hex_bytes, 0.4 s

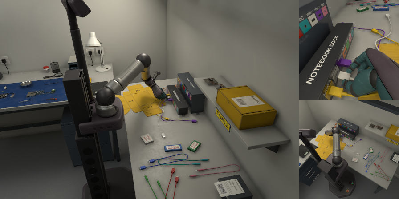R 106 937 1530, 67 73 11, 13 3 -99, 5, tips 15 33 124, 15 61 125, 6 45 63, -10 43 56, -22 41 51. Base. Camera 1819, -2 53 85, 100 4 0

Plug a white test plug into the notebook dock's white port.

83680B7D27DD56E7FBFFF800800800800800800800800800800800800800800800800800800
